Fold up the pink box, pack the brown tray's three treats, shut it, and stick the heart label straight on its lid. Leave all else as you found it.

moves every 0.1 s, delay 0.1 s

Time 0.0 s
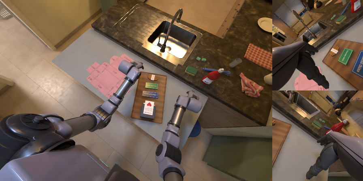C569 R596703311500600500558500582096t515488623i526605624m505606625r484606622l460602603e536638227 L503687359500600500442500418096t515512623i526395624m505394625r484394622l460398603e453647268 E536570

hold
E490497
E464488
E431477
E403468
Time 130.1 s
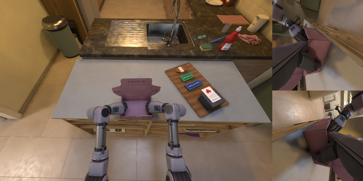C557 R527681333490576564401501483005t516539623i522560625m505558625r488557622l469561609e546650230 L472681331504576565400498509005t516455622i522435624m505436625r488437621l468436609e458650226 E500558

Lt500501500i500499500m500499500r500499500
Ll500499500
Li500499500m500499500r500498500l500498500
Lt500501500i500499500m500499500
Lt500503500i500497500m500497500r500497500l499497500
Lt500504500i500496500m500496500r500497500l499497500
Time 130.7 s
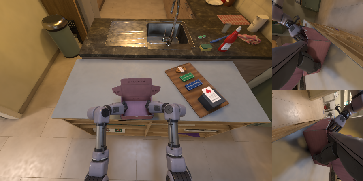C557 R527681333490576564401501483005t516539623i522559625m505558625r488557622l469561609e546650230 L472681331504576564400498509009t515457622i522433625m505434626r488435621l468435609e458650226 E500558

Lt500505500m500497500r500498500l500498500
Lt500510502m500500499
Lt500510502m500502500
Lt500509502i500500501
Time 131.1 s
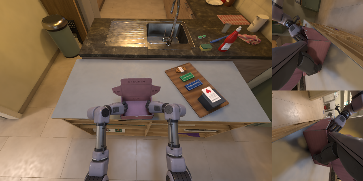C557 R527681333490576564401501483005t516539623i522559625m505558625r488557622l469561609e546650230 L472681331504576564400498509019t515464623i523429625m505431625r487432621l468432609e458650226 E500558

L499499500499500499500i500501500
L499489499496500494500i500502500r500500501
L498478498493500489500t500502500i500502500
L496471496491501486500i500502501
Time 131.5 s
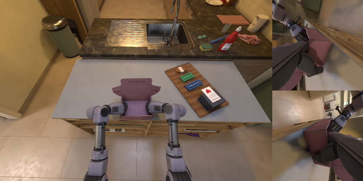C557 R527681333490576564401501483005t516539623i522560625m505558625r488557622l469561609e546650230 L472680330507578562400502509026t515472625i523430625m505433626r487432621l468432609e456650227 E500558

R500501501 L494468494490503486500i500502501
R504501508 L491466492489505487500i500502500
R508501517500499500500 L488466490489505487500
R512501525500497500500 L479474492488501487500
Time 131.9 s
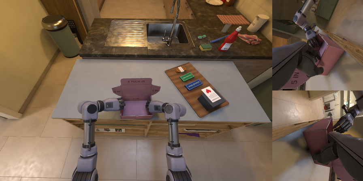C557 R528681334490576564401501483005t516539623i522559625m505558625r488557622l469561609e547649231 L471666327525583550403523510027t515474625i522432626m505433626r487432622l468432609e443650232 E500558

R514501529500497500500 L469484493487497487500
R515501531500497500500 L464489494487494488500
R515501531500497500500 L464490494488494488500
R516501531499498500500 L465491494488494488500
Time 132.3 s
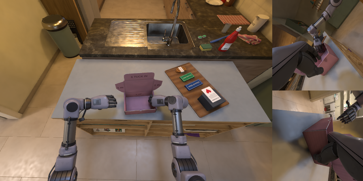C557 R533681346487576564402501479005t516539623i522559625m505558625r488557622l469561609e554645244 L459658323539585536409541501026t515474625i522433625m505433626r487432622l468432609e420646232 E500558

R515501531500498500500 L465491494488493488500
R515501530500497500500 L465491493488493489500
R514501529500497499500 L465491493488494489500
R513501526500498499500 L466491494488494488500
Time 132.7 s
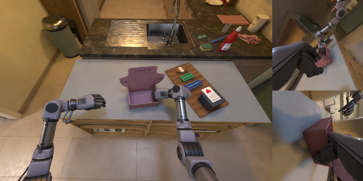C557 R540681359484576563403501475005t516539623i522559625m505558625r488557622l469561609e560635259 L444653320551582525418555483026t515474625i522433625m505433626r487432622l468432609e399638227 E500558

R510501520500499500500 L468492494488494489500
R505501510t501507498i500497499m500497499r500499500l500501500 L481495496493497494500
Rt501508498i500496499 L494498498498499498500
Rt501508497
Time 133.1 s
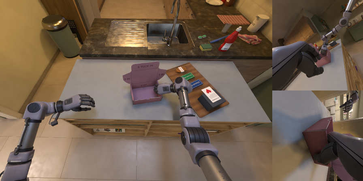C557 R544681368483576563404501472005t516539623i522559625m505558625r488557622l469561609e562624270 L432649317561578517429563468026t515474625i522433625m505433626r487432622l468432609e387630224 E500558

Rt501510496i500495498r500498499
Rt501511496i499494498m500495498r500497499
R500501499
R501501498r500498499 L500501500 B501500500
R501501497m500496498 B502501500
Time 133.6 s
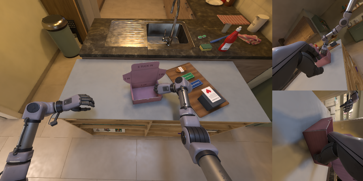C557 R544681368483576563404502473005t516539623i522560625m505558626r488557622l469562609e562624271 L432649317561577517429563468026t515474625i522433625m505433626r487432622l468432609e387629224 E500558

R501501497 B503502500
R501501496 B503502500
R502501496 B503502500
R502501495 B504502500
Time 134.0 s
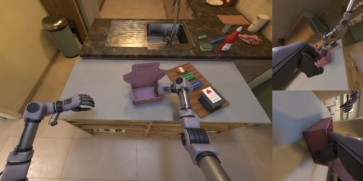C557 R544681367483576563404502473005t516539623i522560625m505558625r488557622l469562609e562625269 L432650317561577517429563468026t515474625i522433625m505433626r487432622l468432609e387629224 E500558

R503501494 B505502500
R503501493 B506503500
R504501492 B507504501
R504501492 B507504501
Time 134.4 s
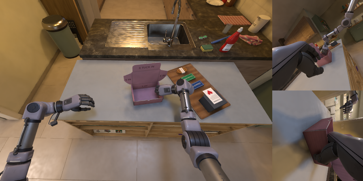C557 R546681365483576563404502473005t516539623i522560625m505558625r488557622l469562609e563628266 L432650317561577517429563468026t515474625i522433625m505433626r487432622l468432609e387629224 E500558

R503501492 B507504500
R504501491 B508504500
R505501490 B509505500
R505501490 B510505500
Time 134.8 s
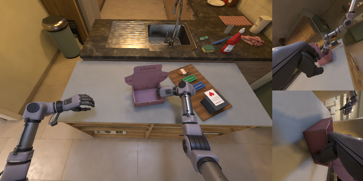C557 R548681362483576563404501473005t516539623i522560625m505558625r488557622l469562609e565631263 L432650317561577517429563468026t515474625i522433625m505433626r487432622l468432609e387629224 E500558

R505501489 B510505501
R506501489 B510505501
R506501488 B511506500
R506501488 B512506500
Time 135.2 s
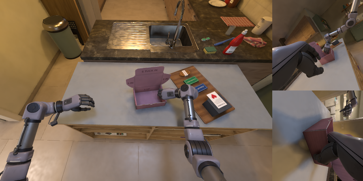C557 R550681358484576563404502473005t516539623i522560625m505558625r488557622l469562609e567635258 L432650317561577517429563468026t515474625i522433625m505433626r487432622l468432609e387629224 E500558

R506501487 B512506501
R507501487 B512507501
R507501486 B512507500
R507501486 B513507500
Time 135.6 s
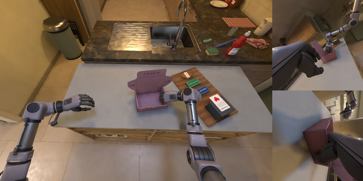C557 R553681352484576563404502473005t516539623i522560625m505558625r488557622l469562609e570639252 L432650317561577517429563468026t515474625i522433625m505433626r487432622l468432609e387629224 E500558

R507501485 B514507501
R507501486 B514507501
R508501485 B514507500
R508501485 B514508500
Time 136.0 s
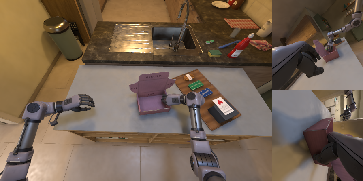C557 R557681346484576563404502473005t516539623i522560625m505558625r488557622l469562609e574642246 L432650317561577517429563468026t515474625i522433625m505433626r487432622l468432609e387629224 E500558

R508501485 B515508501
R508501484 B515508501
R508501484t502512496r500499500 B515508501
R508501484 B515508500
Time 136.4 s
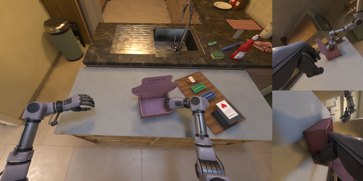C557 R560681340484576563404502473005t516539623i522560625m505558625r488557622l469562609e578644240 L432650317561577517429563468026t515474625i522433625m505433626r487432622l468432609e387629225 E500558

R508501484 B515508500
R509501483 B515508501
R509501483 B516508501
R508502483 B516508501
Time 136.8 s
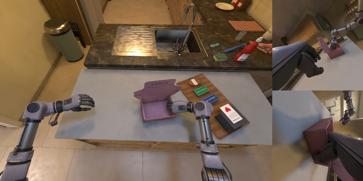C557 R564681332484576563404502473005t516539623i522560625m505558625r488557622l469562609e584645232 L432650317561577517429563468026t515474625i522433625m505433626r487432622l468432609e387629224 E500558

R508501484 B515508500
R508501483 B515508500
R508501483 B515508501
R508501485 B515508501
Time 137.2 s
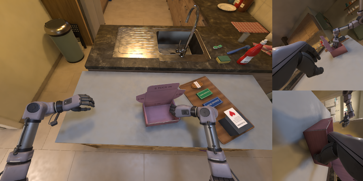C557 R568681325484576563404502473005t516540623i522560625m505558625r488557622l469562609e590644225 L432650317561577517429563468026t515474625i522433625m505433626r487432622l468432609e387629224 E500558

R508502484 B515508501
R508501484 B515508500
R508501485 B515508500
R507502485500501500500 B514507501
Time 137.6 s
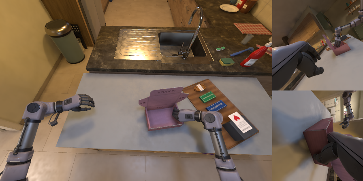C557 R572681318484576563404502473005t516540623i522560625m505558625r488557622l469562609e597643217 L432650317561577517429563468026t515474625i522433625m505433626r487432622l468432609e387629224 E500558

R508501485 B514507501
R507501485 B514507501
R507501486 B513508500
R507501486 B513507500
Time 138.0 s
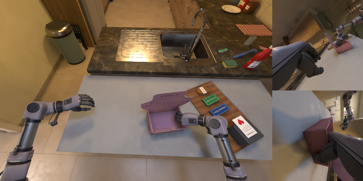C557 R575681312484576563404502474005t516540623i522560625m505558625r488557622l469562609e604640211 L432650317561577517429563468026t515474625i522433625m505433626r487432622l468432609e387629224 E500558

R506501486 B512506500
R506501487 B512506501
R507502487 B512507501
R506501488 B512506501
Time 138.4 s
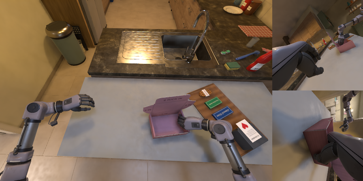C557 R578681306484576563404502474005t516540623i522560625m505558625r488557622l469562609e610635205 L432650317561577517429563468026t515474625i522433625m505433626r487432622l468432609e387629224 E500558

R505501489 B511506500
R505501489 B510505500
R505501489 B509505500
R505501490 B509505501
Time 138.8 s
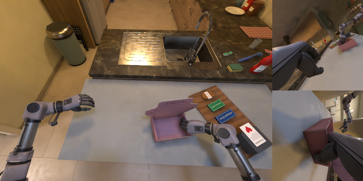C557 R580681302484576563404502474005t516540623i522560625m505558625r488557622l469562609e615630201 L432650317561577517429563468026t515474625i522433625m505433626r487432622l468432609e387629224 E500558

R505501491 B509505500
R504501491 B508504500
R504501492 B508504500
R504501492 B507504501
